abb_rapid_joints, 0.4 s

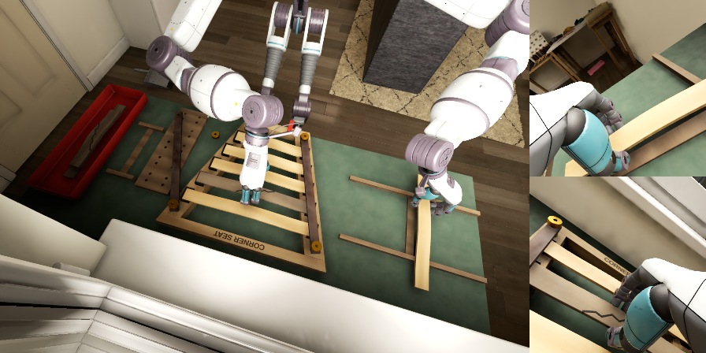R joints 89 23 -64 96 26 -88 62, 818 8 68, 1 -2 -100, 100 -7 1, 32, tips 21 32 153, 33 84 155, 8 85 154. L joints 116 64 -104 95 53 -90 122, 728 551 32, 0 0 -100, -9 -100 0, 33, tips 21 -31 153, 34 -84 155, 9 -84 154. Torso joints 372. Base. Camera 1154 88 789, -47 -7 -88, -21 98 3
T_ROB_R: MoveAbsJ [88.9,23.1,-63.6,96.5,26.3,-88.5,62.5], vmax, fine, tool0;
T_ROB_R: g_MoveTo 32.1;
T_ROB_R: Set_thumb [21.3,31.9,153.0];
T_ROB_R: Set_index [33.3,84.1,154.7];
T_ROB_R: Set_middle [8.5,84.6,153.8];
T_ROB_L: MoveAbsJ [116.0,63.8,-104.4,94.5,53.1,-89.7,122.5], vmax, fine, tool0;
T_ROB_L: g_MoveTo 32.5;
T_ROB_L: Set_thumb [21.3,-31.0,153.0];
T_ROB_L: Set_index [33.9,-83.7,154.5];
T_ROB_L: Set_middle [9.1,-84.1,153.9];
Set_torso [371.9];
Set_base [0.0,0.0,0.0];

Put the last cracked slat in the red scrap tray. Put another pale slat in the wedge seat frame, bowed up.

T_ROB_R: MoveAbsJ [89.4,23.4,-63.7,96.7,26.4,-89.5,61.7], vmax, fine, tool0;
T_ROB_R: g_MoveTo 17.4;
T_ROB_R: Set_thumb [22.7,44.9,150.0];
T_ROB_R: Set_index [32.7,76.5,152.7];
T_ROB_R: Set_middle [8.4,78.6,151.8];
T_ROB_L: MoveAbsJ [119.7,65.0,-104.0,96.2,54.7,-92.7,120.6], vmax, fine, tool0;
T_ROB_L: g_MoveTo 17.5;
T_ROB_L: Set_thumb [23.5,-55.7,146.0];
T_ROB_L: Set_index [31.8,-69.2,150.5];
T_ROB_L: Set_middle [8.4,-73.6,150.1];
